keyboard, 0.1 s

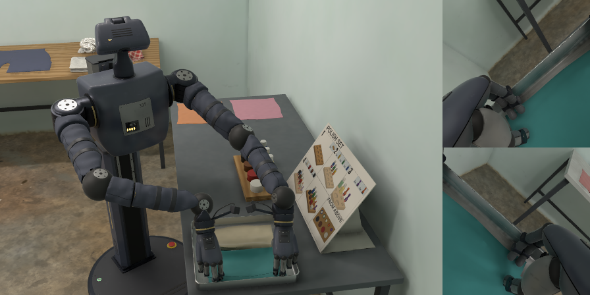R -31 1050 1025, 0 100 4, 23 4 -97, 20, tips 15 29 124, 24 64 125, 7 64 125, -10 41 66, -21 39 59. L 165 1047 1044, 0 100 3, 1 -3 100, 19, tips 15 -29 125, 24 -64 125, 6 -63 125, -10 -40 66, -21 -39 60. Base. Camera 1070, -1 50 86, 100 1 0

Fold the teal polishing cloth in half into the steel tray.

R> z3 L> z3
